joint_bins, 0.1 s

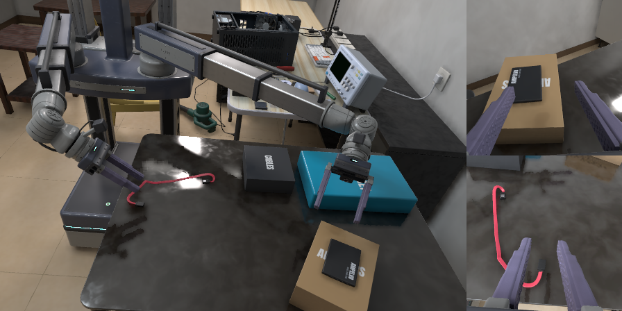R joints -20 108 111 50 -75 102, 633 225 84, 0 78 -62, 100 0 0, 34. L joints 52 196 189 65 -77 95, 728 706 134, 84 -37 -41, -40 -92 -1, 80. Torso joints 483. Camera 1250 420 674, -79 5 -61, -1 100 10

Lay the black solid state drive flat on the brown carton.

128 128 128 128 128 128 109 130 126 126 130 126 127 254 128
